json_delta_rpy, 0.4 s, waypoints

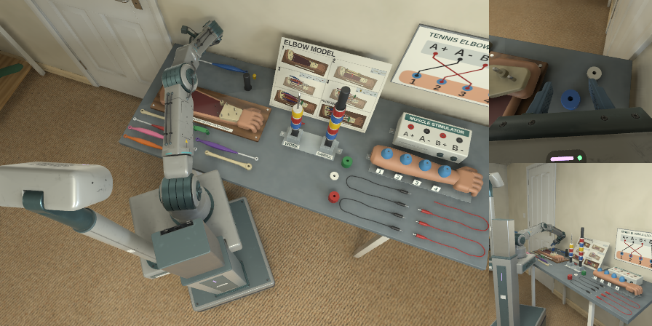R 754 -133 81, 25 66 -71, 93 -36 0, 58. Base. Camera -359 -167 1324, 39 -5 -92, -30 -95 -8

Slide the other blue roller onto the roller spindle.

{"arm": {"position": {"x": -6.1, "y": -5.9, "z": -54.8}}, "base": {"forward": -0.3, "left": 0.0, "turn_left": 0.0}}
